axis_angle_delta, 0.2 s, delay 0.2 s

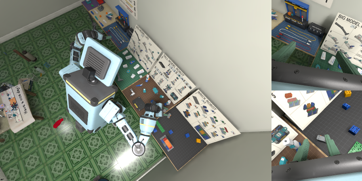R 357 -583 128, 43 -60 -67, -81 -59 0, 43. L 555 300 322, 82 -1 -58, -1 -100 0, 110. Base. Camera 52 -530 1223, 25 25 -94, 64 -77 -4

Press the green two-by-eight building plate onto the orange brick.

right position: -3.2 -0.8 -2.0; rotation: -0.05 -0.01 -1.00 12.6
left position: 0.0 0.0 0.0
base: 0.0 0.0 0.0
